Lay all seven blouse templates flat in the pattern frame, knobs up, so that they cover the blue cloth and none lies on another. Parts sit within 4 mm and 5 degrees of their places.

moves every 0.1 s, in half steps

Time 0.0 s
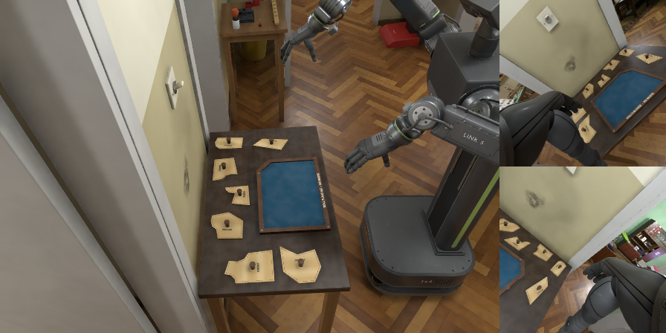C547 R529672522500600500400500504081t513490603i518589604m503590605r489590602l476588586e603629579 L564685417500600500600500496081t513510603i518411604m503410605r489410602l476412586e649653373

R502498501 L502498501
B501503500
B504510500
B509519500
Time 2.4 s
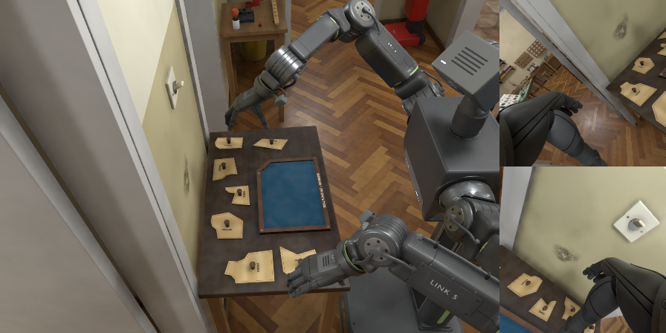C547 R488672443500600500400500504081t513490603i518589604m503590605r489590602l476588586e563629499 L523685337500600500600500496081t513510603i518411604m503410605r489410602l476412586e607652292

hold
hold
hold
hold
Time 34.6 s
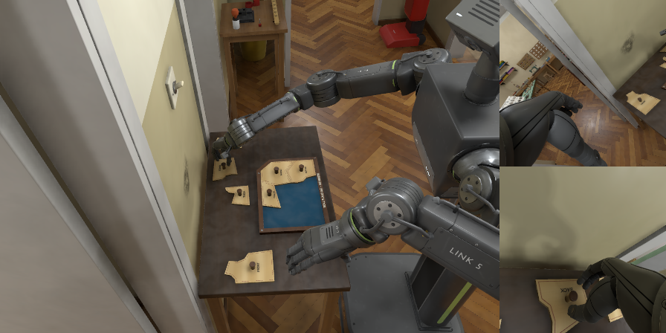C547 R461743481501600500425501567034t513516605i520562606m506563606r492534555l482533550e547682495 L522661336500600500600500496081t513510603i518411604m503410605r489410602l476412586e607628292

hold
hold
hold
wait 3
R504498499
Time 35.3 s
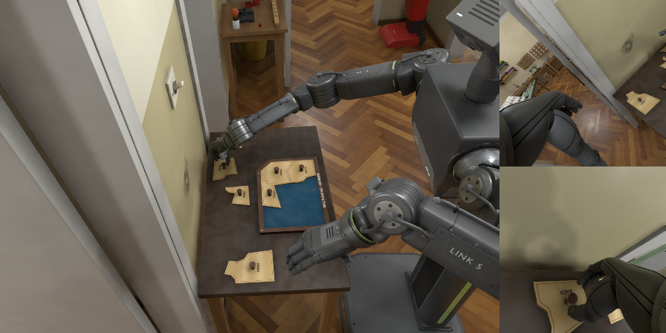C547 R460743482500600500426500567034t513516605i520562606m506563606r492534555l482533550e547682495 L523661336500600500600500496081t513510603i518411604m503410605r489410602l476412586e607628292

hold
hold
hold
R502512501t500504500i500496500m500496500
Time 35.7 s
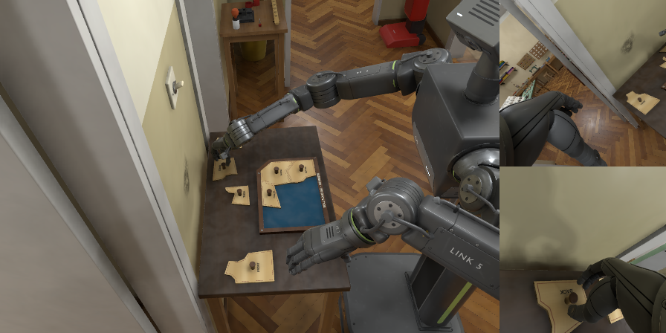C547 R461743481500600500426500567034t513516605i520562606m506563606r492534555l482533550e547682495 L523661336500600500600500496081t513510603i518411604m503410605r489410602l476412586e607628292

R502524501t500506500i500494500m500494500
R502532501t500506500i500494500m500494500
R502530501t500506500i500494500m500494500
R502520501t500505500i500494500m500494500
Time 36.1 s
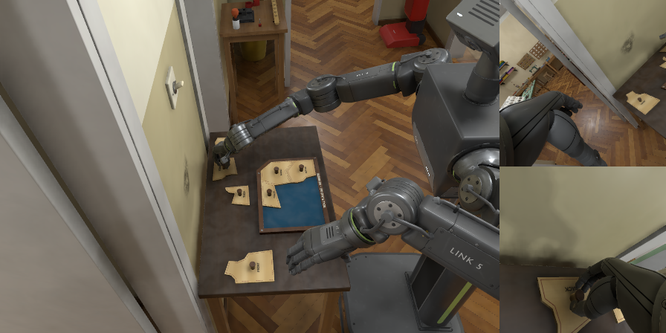C547 R460749481500600500426500567018t513524605i520554606m506555606r492534555l482533550e547684492 L523661336500600500600500496081t513510603i518411604m503410605r489410602l476412586e607628292

R502510501t500505500i500494500m500494500
Rt500505500i500493500m500494500
Rt500505500i500493500m500494500
Rt500502499i500493499m500494499
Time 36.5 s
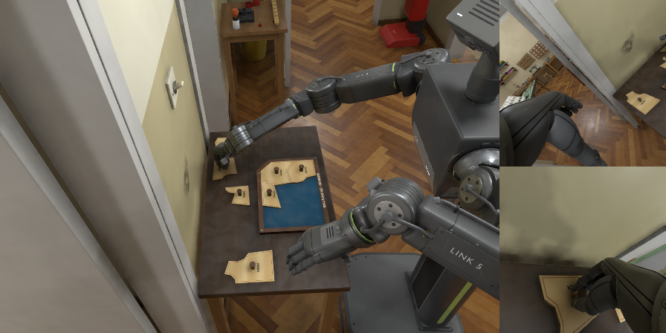C547 R460749481500600500426500567008t513527605i521547606m506549606r492534555l482533550e547685492 L523661336500600500600500496081t513510603i518411604m503410605r489410602l476412586e607628292

R504496501t500504499i499498499m500498499
R506484501500496500500r500500499l501500499
R512468497500488500500
R528446489498466500500e520480573
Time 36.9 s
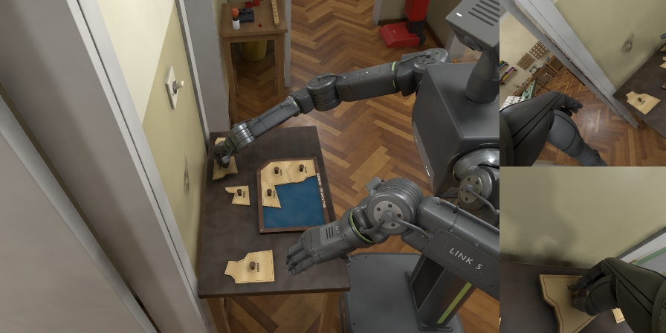C547 R461746481500600500423500564008t513527605i520548606m506549606r492534554l482533549e548684494 L522661336500600500600500496081t513510603i518411604m503410605r489410602l476412586e607628292

R549434482498442500500e538472604
R568438475500420500500e551470615
R576452473500410500500e555472604
R577472471500408500500
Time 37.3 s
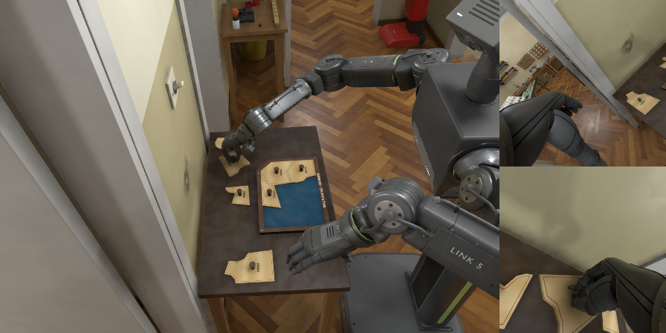C547 R472737476499600501403499523008t513528605i520548606m506549606r492534554l483533549e555680512 L523661337500600500600500496081t513510603i518411604m503410605r489410602l476412586e607628292

R575486469498408499500
R575496469498406499500
R575498469498406499500
R575498469498406500500
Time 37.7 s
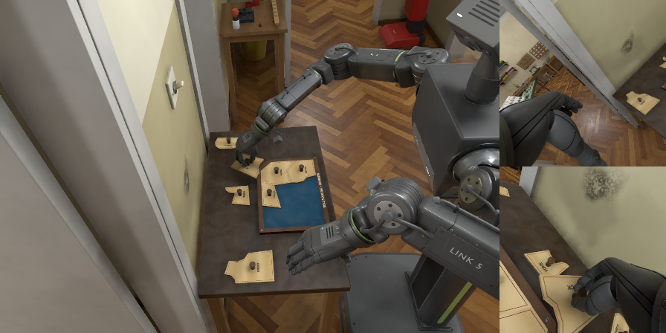C547 R485736471500600500405500468008t513528605i520548606m506549606r492534554l483533549e564677524 L523661337500600500600500496081t513510603i518411604m503410605r489410602l476412586e607628292

R575498469500406500500
R573498470500406500500
R573500470500406498500
R575500469498408499500
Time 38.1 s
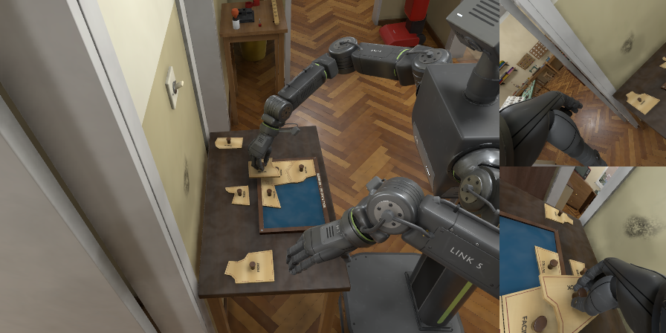C547 R497736466500600501436501423008t513528605i520548606m506549606r492534554l483533549e568674528 L523661337500600500600500496081t513510603i518411604m503410605r489410602l476412586e607628292

R574500467498408499500e498498499
R574498467498406499500e494504493
R574498467498406499500e486506487
R574498467498406499500
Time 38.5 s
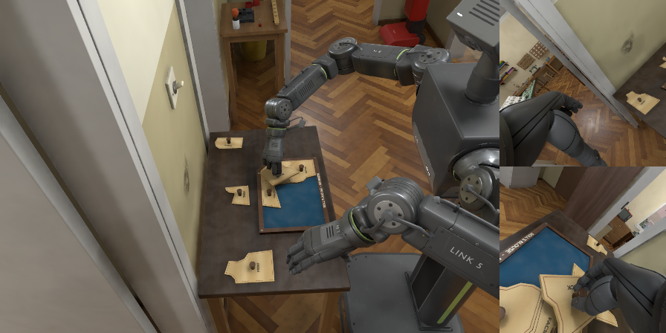C547 R510736460500600500487500401008t513528605i520548606m506549606r492534554l483533549e568674528 L523661337500600500600500496081t513510603i518411604m503410605r489410602l476412586e607628292

R574500467500406498500
R574500467500406498500
R574502467500406498500
R572518468500408500500e464504464
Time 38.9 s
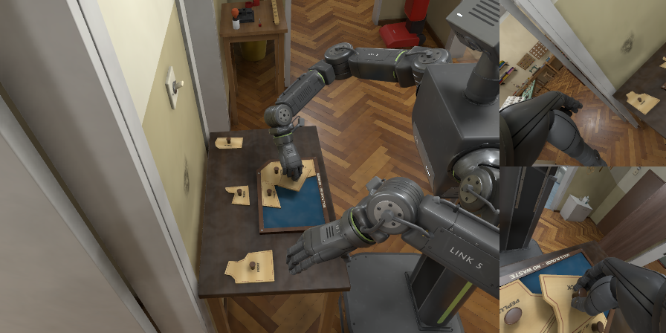C547 R523736454500600500541500409008t513528605i520548606m506549606r492534554l483533549e564677524 L523661337500600500600500496081t513510603i518411604m503410605r489410602l476412586e607628292

R569536471500412500500e456494457
R556544476500428500500e457488459
R539540484500450498500e467490467
R523526492500474498500e481494480
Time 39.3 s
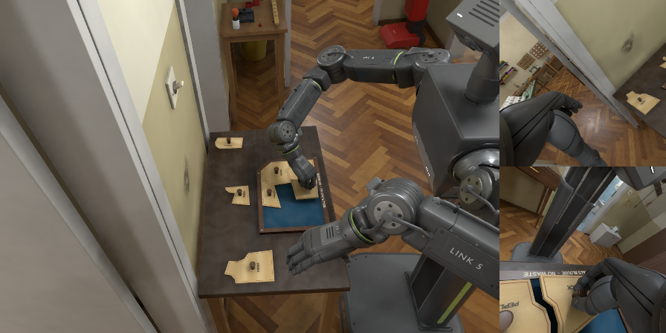C547 R531743450500600500574500432008t513528605i520548606m506549606r492534554l483533549e558675518 L523661336500600500600500496081t513510603i518411604m503410605r489410602l476412586e607628292

hold
hold
hold
hold
R500502502499496504500
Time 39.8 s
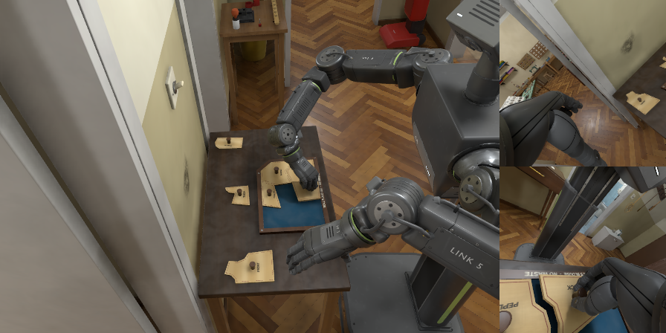C547 R532744450500600500575500434008t513528605i520548606m506549606r492534554l483533549e557675516 L523661336500600500600500496081t513510603i518411604m503410605r489410602l476412586e607628292

R501504504498494507500
R501506504
R501508504
R502510501
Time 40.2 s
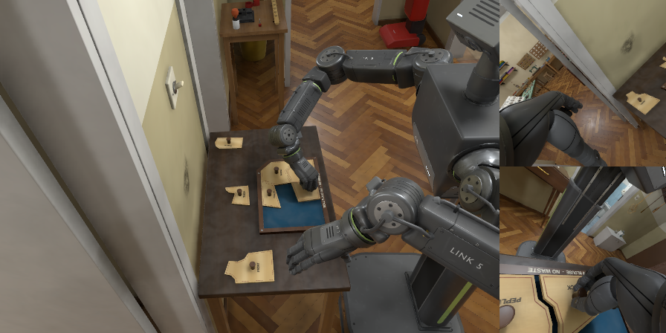C547 R532745450498600499577501436008t513528605i520548606m506549606r492534554l483533549e557675517 L523661336500600500600500496081t513510603i518411604m503410605r489410602l476412586e607628292

R502512501
R506510507
R509506512
R509504512
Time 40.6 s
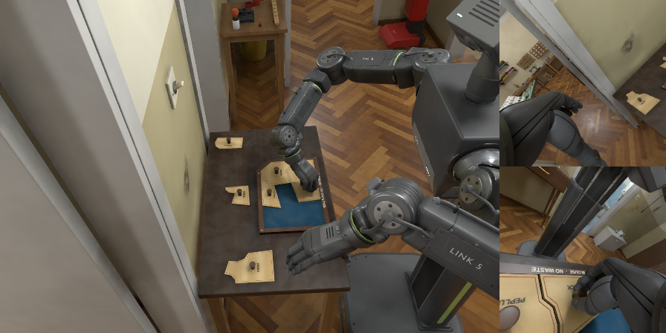C547 R533747451498600499577501436008t513528605i520548606m506549606r492534554l483533549e558676517 L523661336500600500600500496081t513510603i518411604m503410605r489410602l476412586e607628292

hold
R503502503
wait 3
Rt501502500i500499500m500499500
R500502502t501500500i500501500m500499500
